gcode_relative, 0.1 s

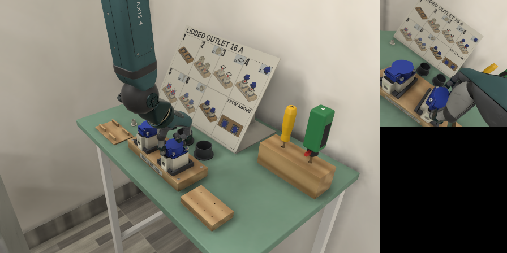R 284 -453 94, 15 3 -99, 21 -98 0, 33, tips 15 12 125, 15 78 125, 6 44 74. Base. Camera -371 -174 608, 75 -38 -54, -44 -90 1

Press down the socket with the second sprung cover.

G91 G1 X0.0 Y0.0 Z0.0 A0.0 B0.0 C0.0 S18.1
M100 (index) 0.0 -1.1 0.0
